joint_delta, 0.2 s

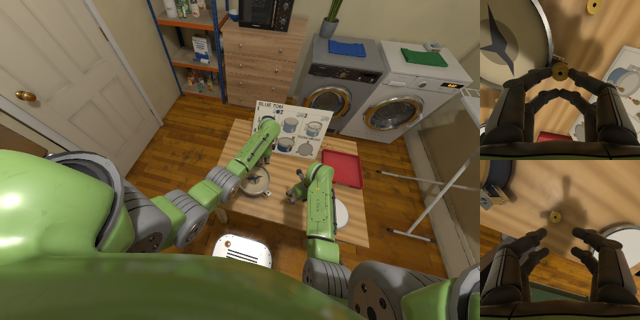R joints -2 -46 83 54 144 111 -152, 399 -187 871, 0 0 -100, 47 -88 0, 37, tips 19 -27 146, 18 27 147, -18 26 147, -18 -27 147. L joints -20 20 27 47 38 -115 -104, 564 17 870, 0 0 -100, 95 30 0, 21, tips 18 18 146, 18 -19 146, -18 -7 142, -18 5 141. Torso joints 794. Base. Camera 99 17 1625, 49 13 -86, 26 -97 0

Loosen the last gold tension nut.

R500499500501500500500499t500500500i500500500m500500500r500500500 L506506519461488520758485t501485494i500520493m500507497r500494498 B500500500
